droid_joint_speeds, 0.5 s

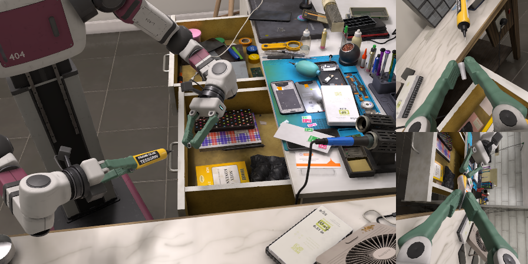R joints 41 -2 54 -107 93 -150, 456 80 285, -24 91 -35, 38 42 83, 3. L joints -7 42 89 -68 57 -107, 414 256 232, 54 -76 -35, -83 -44 -33, 11. Torso joints 713. Camera 1134 -56 963, -68 31 -67, 48 88 -7

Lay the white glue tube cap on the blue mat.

[0.00, 0.00, 0.00, 0.00, 0.00, 0.00, 1.00, -0.19, 0.33, 0.18, -0.11, -0.55, 0.77, 1.00, 0.000]
